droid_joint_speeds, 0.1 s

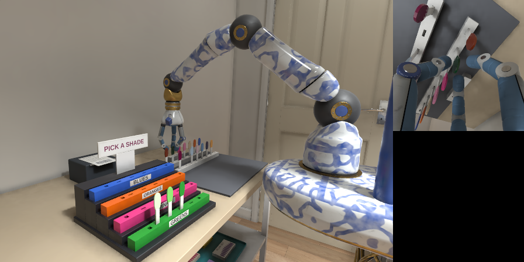R joints -15 45 -18 81 15 56 -6, 605 41 92, 1 1 -100, 100 0 1, 26, tips 0 -20 147, 19 10 147, -19 11 147. Torso joints 517. Base. Camera 28 758 325, 53 -83 -18, -84 -55 3

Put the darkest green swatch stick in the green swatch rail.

[-0.01, 0.05, 0.01, -0.01, 0.01, -0.04, 0.02, 0.89, 0.000, 0.014, 0.000, -0.011, -0.006, 0.000, 0.010, -0.005, 0.000, 0.000, 0.000, 0.000, 0.00]
